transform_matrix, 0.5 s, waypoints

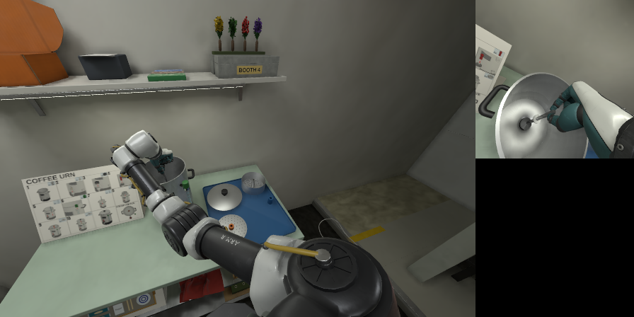R 683 -232 290, 0 0 -100, 78 -63 0, 0, tips 15 37 124, 16 56 125, 7 45 63, -10 42 56, -22 42 51. Base. Head -46 35. Camera 62 -66 747, 56 -59 -58, -72 -69 1
matrix: 0.627 0.779 0.002 0.683 0.779 -0.627 0.001 -0.232 0.002 0.002 -1.000 0.290; gripper: 0.000; thumb: 0.015 0.037 0.124; index: 0.016 0.056 0.125; middle: 0.007 0.045 0.063; ring: -0.010 0.042 0.056; little: -0.022 0.042 0.051
base: 0.000 0.000 0.000
head: -0.803 0.603

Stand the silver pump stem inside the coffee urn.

matrix: 0.627 0.779 0.003 0.683 0.779 -0.627 0.000 -0.232 0.002 0.002 -1.000 0.276; thumb: 0.017 0.050 0.120; index: 0.018 0.045 0.121; ring: -0.011 0.043 0.056; little: -0.021 0.042 0.051
head: -0.802 0.604
